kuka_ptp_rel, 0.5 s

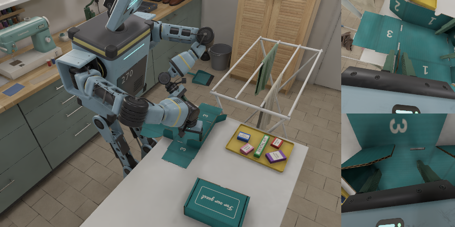R joints 102 19 -118 91 -85 54 148, 448 -53 16, -3 17 -99, -98 -19 0, 90. L joints 103 20 -135 138 -163 91 137, 354 113 56, 73 -4 -69, -2 -100 4, 19. Torso joints 497. Base. Camera 841 -916 998, -38 65 -66, 88 48 -4

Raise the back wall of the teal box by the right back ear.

R: PTP_REL {A1 0.19, A2 -0.02, A3 0.03, A4 0.14, A5 -0.05, A6 0.06, A7 0.17}
R: GRIP(90.4)
L: PTP_REL {A1 0.92, A2 -1.21, A3 -2.00, A4 0.01, A5 -1.19, A6 0.55, A7 2.04}
L: GRIP(0.3)
